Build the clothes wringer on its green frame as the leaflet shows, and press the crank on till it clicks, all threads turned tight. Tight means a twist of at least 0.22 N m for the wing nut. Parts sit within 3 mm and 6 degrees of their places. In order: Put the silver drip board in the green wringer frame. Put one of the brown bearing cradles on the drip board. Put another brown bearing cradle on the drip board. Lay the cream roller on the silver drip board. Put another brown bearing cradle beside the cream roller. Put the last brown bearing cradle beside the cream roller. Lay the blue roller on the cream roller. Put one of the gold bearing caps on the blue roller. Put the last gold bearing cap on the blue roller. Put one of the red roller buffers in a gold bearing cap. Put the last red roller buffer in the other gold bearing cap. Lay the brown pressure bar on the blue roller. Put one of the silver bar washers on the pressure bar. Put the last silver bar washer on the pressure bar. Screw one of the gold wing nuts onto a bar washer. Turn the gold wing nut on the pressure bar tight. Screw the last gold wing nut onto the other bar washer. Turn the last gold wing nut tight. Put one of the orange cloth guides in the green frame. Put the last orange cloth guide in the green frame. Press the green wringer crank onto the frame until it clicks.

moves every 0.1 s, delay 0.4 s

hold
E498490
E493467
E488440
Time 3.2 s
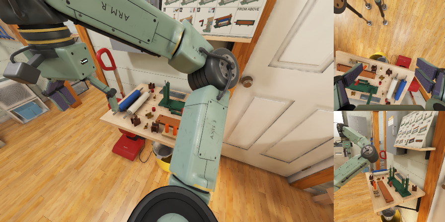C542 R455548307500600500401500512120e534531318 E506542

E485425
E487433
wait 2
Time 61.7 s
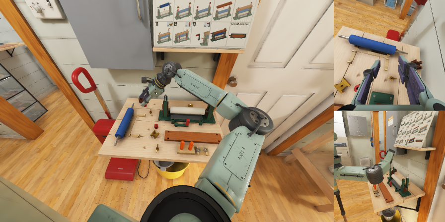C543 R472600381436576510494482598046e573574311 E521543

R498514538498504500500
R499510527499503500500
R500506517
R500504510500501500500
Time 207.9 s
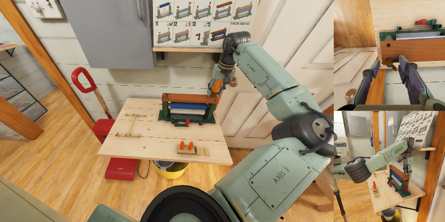C543 R572586380501599514401500511048e588557287 E521543

hold
hold
hold
R500501500
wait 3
R500500500500500500465
hold
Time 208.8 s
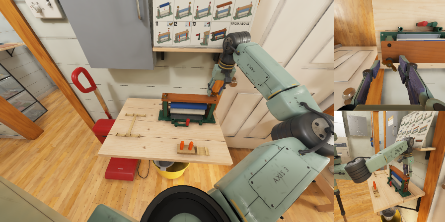C543 R572587380501599514400500509048e588557287 E521543

hold
hold
hold
hold
hold
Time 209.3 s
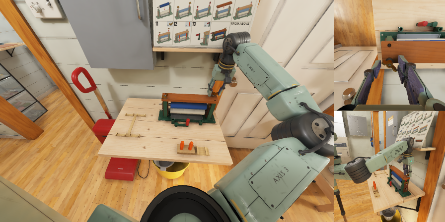C543 R572587380501599514400500509043e588557287 E521543

hold
R500499500500513502500
R500499500500536505500
R500500500500552507500
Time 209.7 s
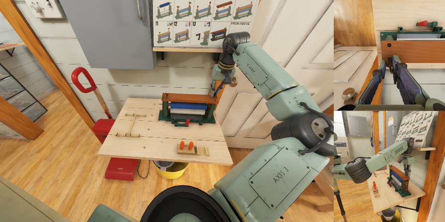C543 R572587380501599514400500509015e588557288 E521543

R500500500501557508500
R500500500501559508500
R500500500501560509500
R500500500501559509500
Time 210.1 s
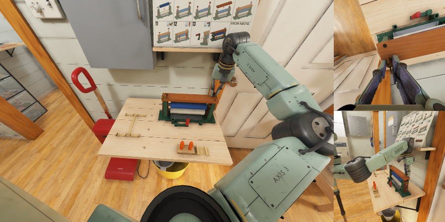C543 R572587380501599514409496541015e588556287 E521543

R500500501501559508500
R500500501501559508500
R500500501501558508500
R500500501501559508500
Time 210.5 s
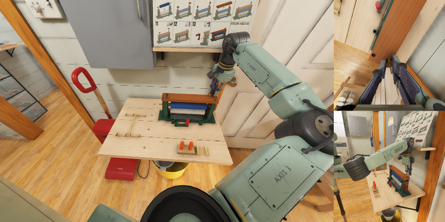C543 R572587379501599514473487595015e587554287 E521543

R500500501501558508500e500498497
R500500501502559508500
R501500501501560508500
R501500501501560508500
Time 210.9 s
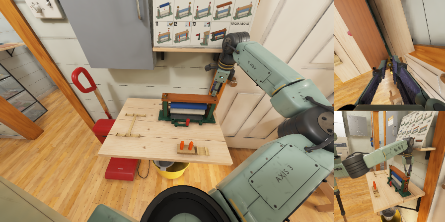C543 R572587379501599513546488588015e587551286 E521543

R501500500501560508500
R501500500501559508500
R500500500501559508500
R500500500501559508500
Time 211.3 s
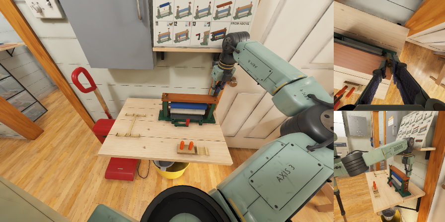C543 R572587380501599513599497512015e586549285 E521543

R500500500501559508500e501503501
R500500500500558508500
R500500500500559509497
R500500500501558508500e501502500
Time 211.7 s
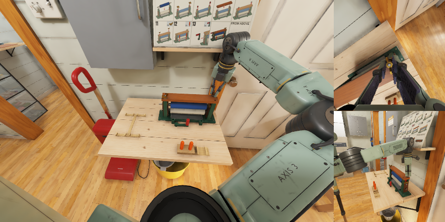C543 R572587380501599514573508432015e585545284 E521543

R500500500501558508500
R500500500501560509500e500499499
R500499500501559508500
R500499500501547507500
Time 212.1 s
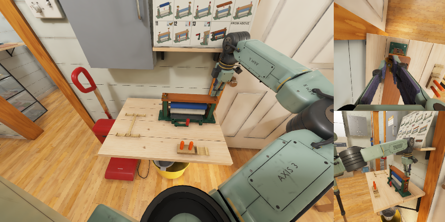C543 R572587380501599513496513401015e585544284 E521543

R500499500500524504500
R500499500500507501500
hold
hold
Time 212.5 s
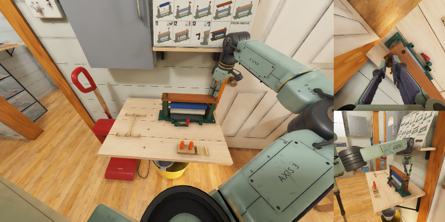C543 R572587380501599514428511431015e585544283 E521543

R500499500500476497533
R500499500500452493500
R500499500499441492500
R500500500499441492500
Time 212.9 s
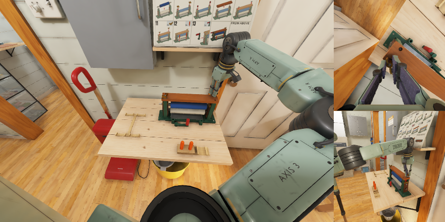C543 R572587380501599514415508448015e584543283 E521543

R500501500500441492500
R500501500500441491500
R500500500499441491500
R499500500499441492500
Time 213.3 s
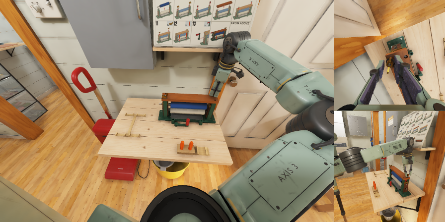C543 R572586380501599514456513411025e585545284 E521543

R500500500499441492500
R500500500500441492500
R500500500500442492500
R500500500499442492500
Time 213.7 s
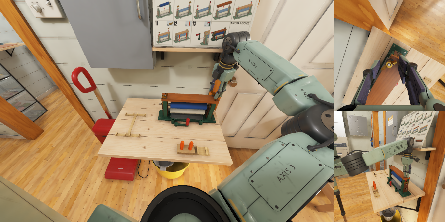C543 R572586380501599513549511414048e586549285 E521543

R500500500499440491500
R500500500500441492500
R500501500500442492500
R501500500500442492500
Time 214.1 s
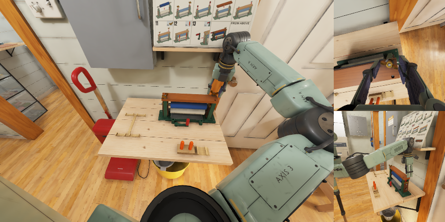C543 R572586380501599514595503470048e587551286 E521543

R500500500499442491500
R500500500499441491500e501509503
R499500500499441492500
R500500500499442492500e500501501
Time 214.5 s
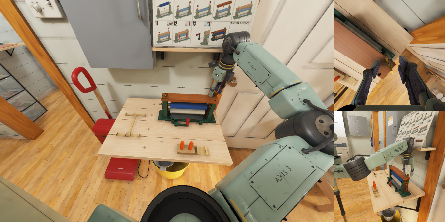C543 R572587380501599514578490562048e587554287 E521543

R500500500499440492500e499491497
R500500500500440492500
R500500500500442492500
R500501500499441491500
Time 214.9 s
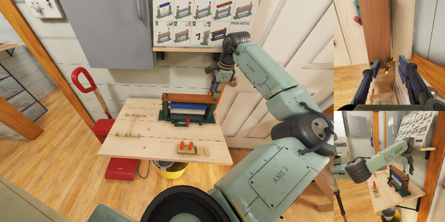C543 R572587380501599514503486599048e588557288 E521543

R500500500499442491500
R500499500500445492500
R500500500500465495500
R500500500500486498500
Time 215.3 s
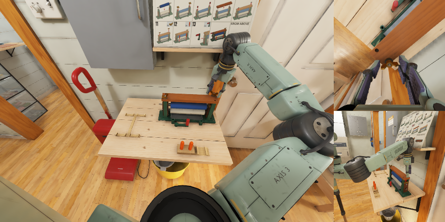C543 R572587380501599514425491566048e588556287 E521543

hold
hold
R500500500500501500465
hold
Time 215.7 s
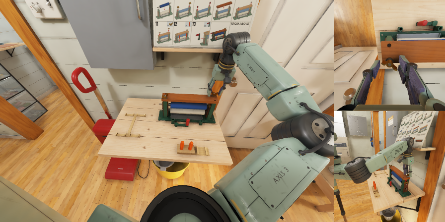C543 R572587380501599514400500509048e588557287 E521543

hold
hold
hold
hold
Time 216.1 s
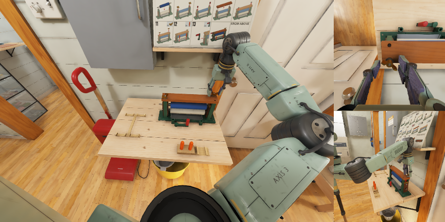C543 R572587380501599514400500508044e588557287 E521543

R502500499
hold
R500500500500504501500
R500500500500524504500
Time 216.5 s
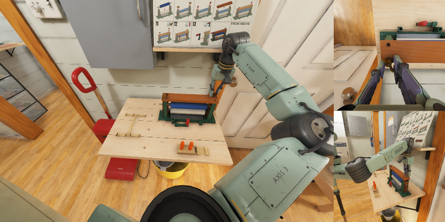C543 R572587380502599514400500509017e588557287 E521543

R500500500500545507500
R500500500501557508500
R500500500501560508500
R500500500501560508500
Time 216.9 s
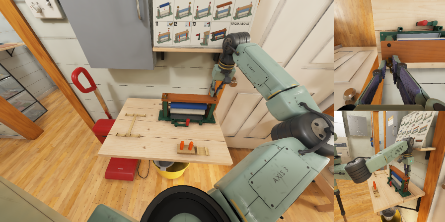C543 R572587380501599514401499514015e588557288 E521543

R499500500501559509500
R499500501501559509500
R500500501501558509500
R500500501501559508497
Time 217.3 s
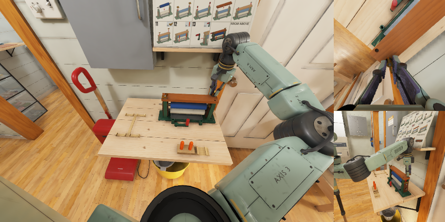C543 R572587380502599514443490581015e588555287 E521543

R500500501501559508500
R500500501501559508500
R500500501502560508500
R500500501502560508500
